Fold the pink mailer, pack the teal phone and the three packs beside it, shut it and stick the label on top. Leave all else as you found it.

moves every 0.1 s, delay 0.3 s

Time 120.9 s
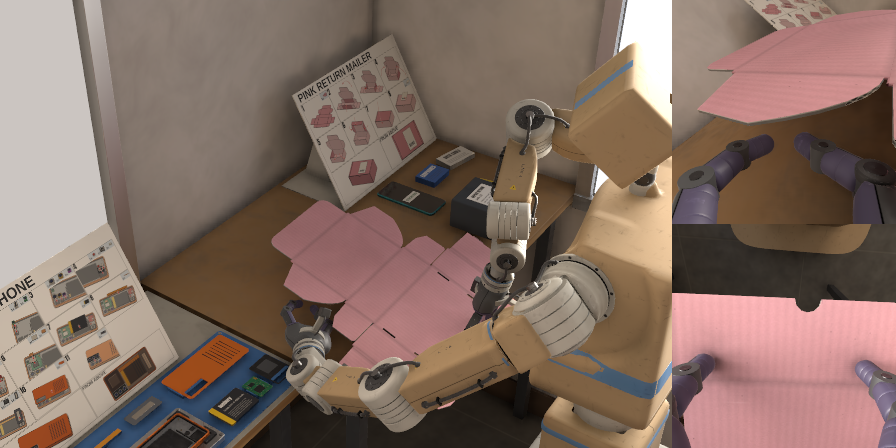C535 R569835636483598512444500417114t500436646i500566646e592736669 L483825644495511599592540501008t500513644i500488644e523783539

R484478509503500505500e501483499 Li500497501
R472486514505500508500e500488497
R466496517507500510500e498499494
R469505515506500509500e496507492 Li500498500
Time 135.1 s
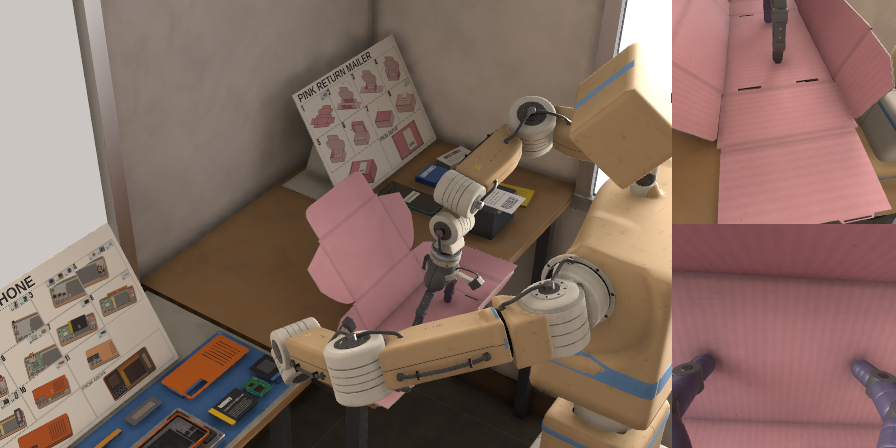C535 R548830646490599506444500417110t500436646i500563647e592735670 L513825603556557559573500431126t500601627i500398629e508753522

L529497502500491500500
L522491506500483501500
L516490509500482501500
L509491510501485500500
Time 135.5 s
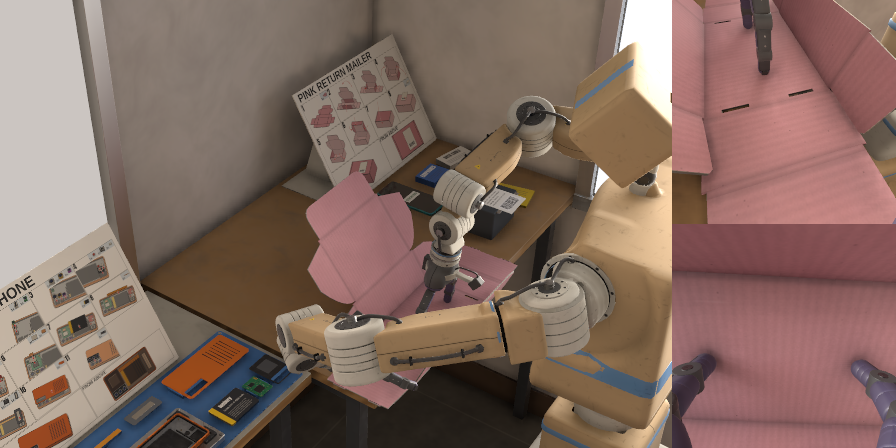C535 R548830646490599506444500417110t500436646i500563647e592735670 L521827609562557554566499425126t500601626i500398628e508754533

L505494507501491500500
hold
Rt500509501
L501499500
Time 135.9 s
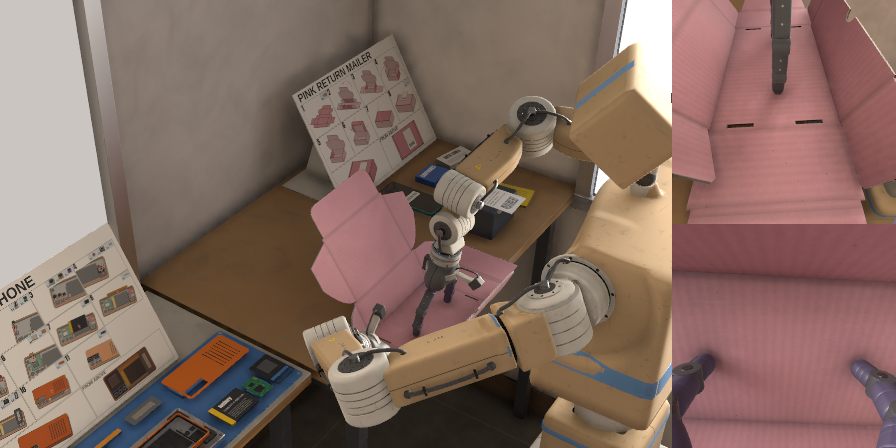C535 R548830646490599506444500417110t500436646i500563647e592735670 L526824613547557567582500443126t500601626i500398629e510758518

hold
Lt500497503i500504503
Lt500489511i500513510
Rt500509502 Lt500479516i500522515
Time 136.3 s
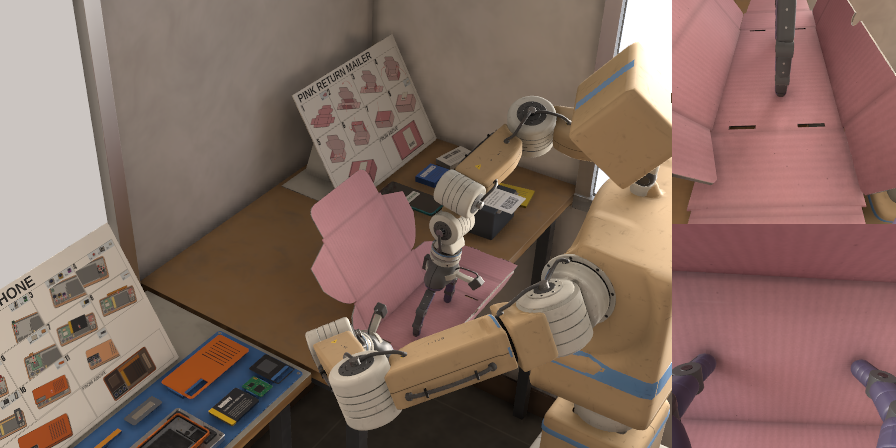C535 R548830646490599506444499417110t500436646i500563647e592735670 L526824613546557568583500444126t500601626i500398629e510759517

Lt500477516i500525516
Lt500480513
Lt500488507i500512506
Ri500485502 Lt500493504i500509504
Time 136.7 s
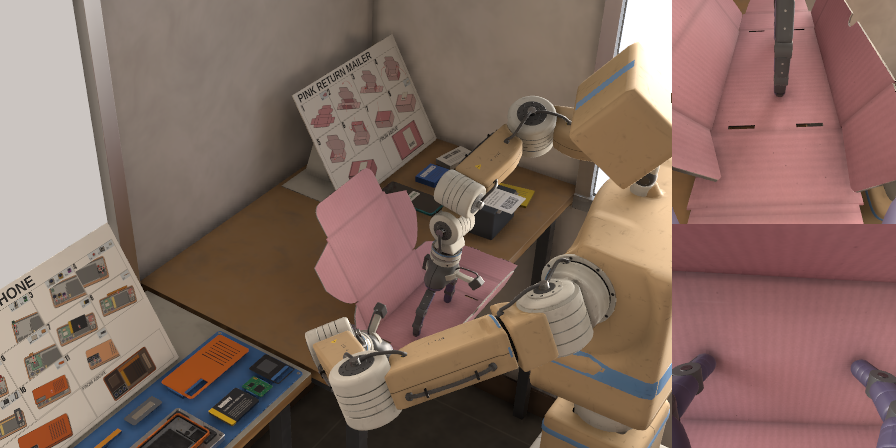C535 R548830646490599506444499417110t500436646i500563647e592735670 L526823613547557567582500443126t500591636i500410638e510758517

Lt500495502i500508503
Lt500496501i500508503
Lt500494502i500513505
L501498503t500483504i500531507
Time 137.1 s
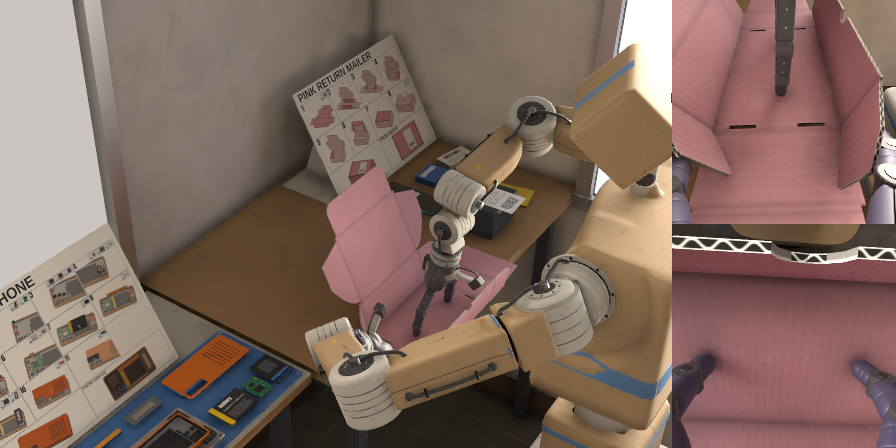C535 R548830646490599506444499417110t500436646i500563647e592735670 L526824613546557568583500444126t500575646i500423645e510759517

L500496506t500470506i500549506
Ri500485503 L500495507t500467504i500551502
L500494507t500472501i500535498
L500495506t500486497i500520494
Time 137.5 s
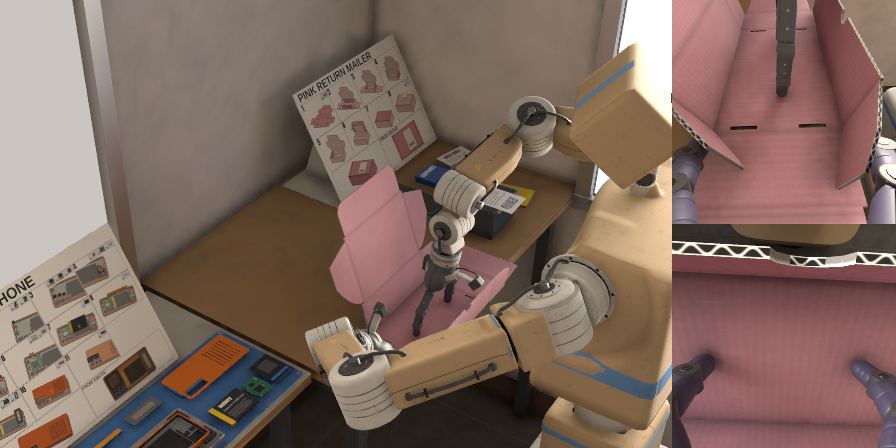C535 R548830646490599506444500417110t500436646i500563646e592735670 L526824614546557568583500444111t500565649i500438650e510759517

L502496507t500488493i500510492
Rt500509502 L507498512t500499495i500494496
L513499518t500506497i500483499
L516500520t500515500i500474502e499503517
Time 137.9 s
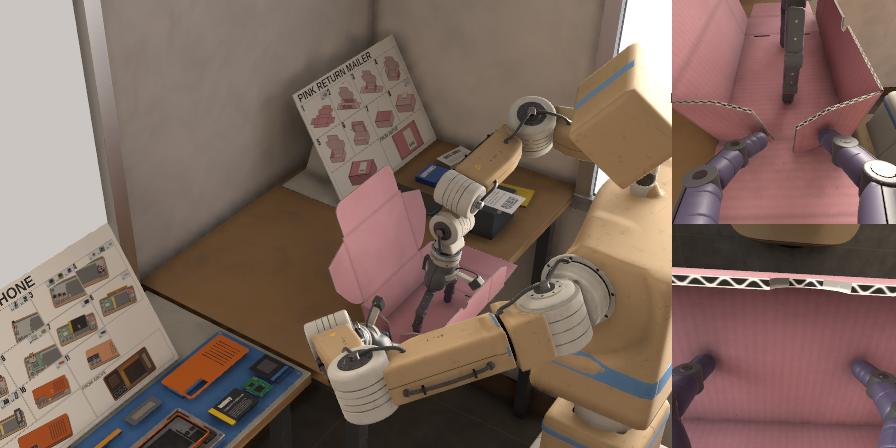C535 R548830646490599506444500417110t500436646i500563646e592735670 L525822616546557568582500443039t500536651i500480649e510758519

L516501520t500516500i500475502
L515504519t500512500i500482501
L514507518i500488500
Ri500484503 L511512514t500504500i500493500
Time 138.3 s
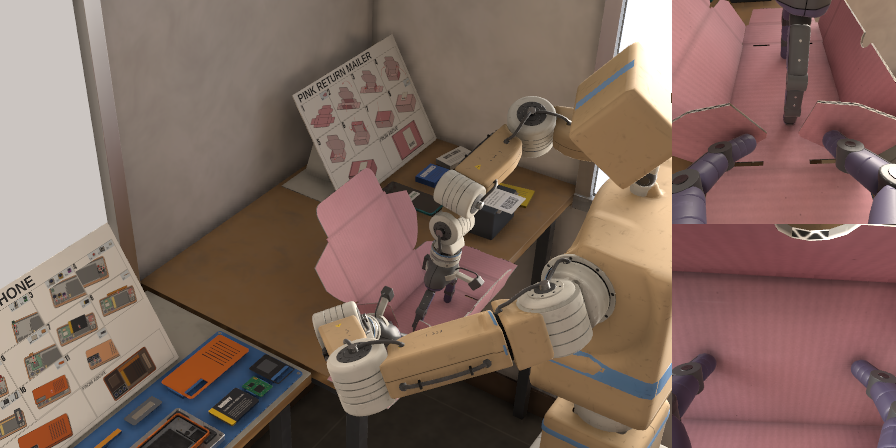C535 R548830646490599506444500417110t500436646i500563646e592735670 L530822624547557567582500443060t500543647i500466647e509759525

Rt500509502 L507517508t500503500i500495500
L503519503t500503500i500495500
R504505501 L502517501i500496499
R505494506500501499500 L501509501t500503499i500496499
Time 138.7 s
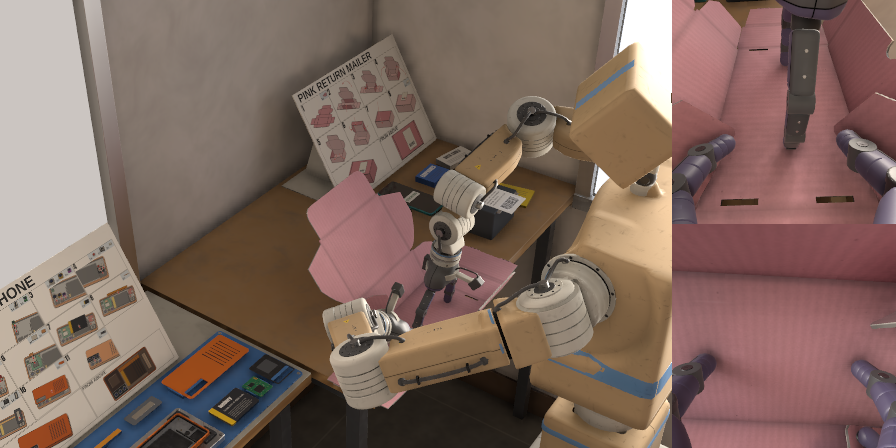C535 R548830646490599506444500417110t500437646i500563646e592735670 L535827631547557568582500443083t500551647i500451648e510763531

R507482513498503500500 Lt500502500
R511475522491513501500t500498500i500499501 Li500495500
R517476529483523501500t500493498i500511498
R520480533478528501500t500492498i500513497
